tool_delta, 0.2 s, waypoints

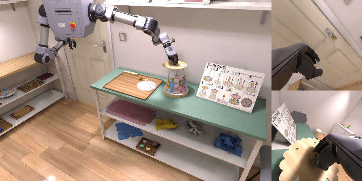R 304 604 1417, 22 98 0, 30 -7 -95, 21, tips 15 28 124, 22 64 125, 5 63 125, -12 43 56, -28 40 51. L -659 580 1827, -2 93 38, -36 35 -87, 25, tips 15 -27 124, 22 -67 125, 5 -67 125, -11 -40 66, -27 -37 59. Base. Camera 885, -2 52 85, 100 4 0

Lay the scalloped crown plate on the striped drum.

R519517505504505517486t504531488i499483494m500485493r500500500l500500500 L500500500500500500501t500501500i500500500m500499500r500500500l500500500 B501500500
